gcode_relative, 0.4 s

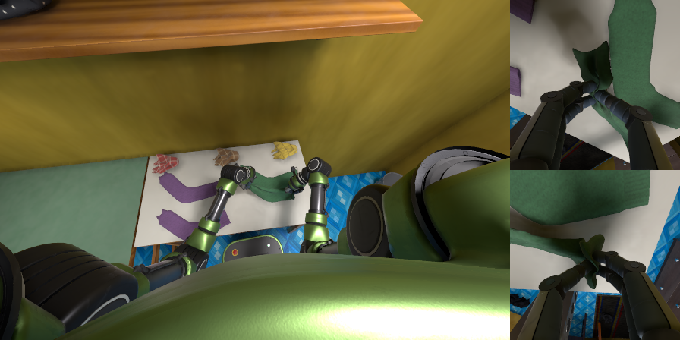R 359 -268 93, 0 0 -100, 9 -100 0, 0, tips 0 -9 145, 12 5 147, -12 4 146. L 441 -42 95, 0 0 -100, 50 -87 0, 0, tips 0 8 143, 12 -7 145, -12 -5 145. Base. Head -11 63. Camera 94 -13 945, 45 -9 -89, -19 -98 0

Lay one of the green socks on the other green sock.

T1 G91 G1 X35.5 Y-6.5 Z4.7 A0.0 B0.0 C0.2 S0.0
T2 G91 G1 X33.4 Y-5.2 Z3.0 A-0.1 B-0.3 C0.5 S0.0
